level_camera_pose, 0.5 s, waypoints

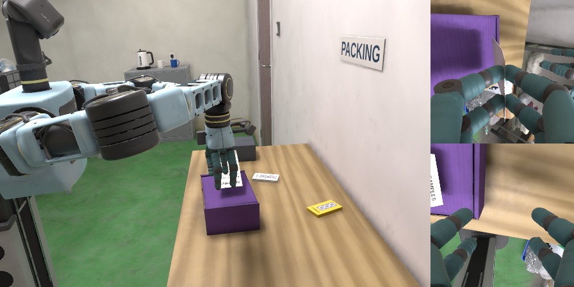R -8 350 759, 0 100 0, 21 0 -98, 60, tips 19 -38 131, 19 38 131, -19 39 131, -19 -38 131. L 3 361 939, 8 58 -81, 6 -82 -57, 0, tips 19 7 130, 19 -4 129, -19 -3 129, -19 8 131. Base. Camera 548, -2 33 94, 100 7 0
R498587440500600500521500402060t500500500i500500500m500500500r500500500 L501590485508558419506418443000t500500500i500500500m500500500r500500500 B500500500

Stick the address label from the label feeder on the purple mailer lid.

L501590484508557418505418443000t500489494i500509496m500511495r500480488
